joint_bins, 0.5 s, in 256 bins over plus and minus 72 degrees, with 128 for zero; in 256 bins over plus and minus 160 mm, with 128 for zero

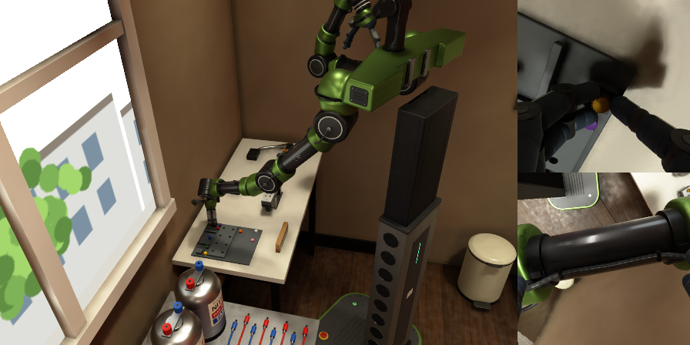R joints -5 79 126 -4 115 2, 275 -196 1626, 0 0 -100, 100 0 0, 126, tips 0 -75 146, 12 74 147, -12 74 147. L joints 18 34 37 38 -56 103, 650 355 889, -4 4 -100, 75 -65 -6, 9, tips 0 14 146, 12 -12 147, -12 -12 147. Torso joints 815. Base. Camera -663 1274 2261, 60 -56 -58, -71 -70 -5

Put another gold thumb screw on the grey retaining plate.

128 128 128 128 128 128 255 128 128 128 128 128 128 128 128 128 128 128 128 128 128 128 0 128 123 126 128 131 127 128 131 126 128 128 128 128
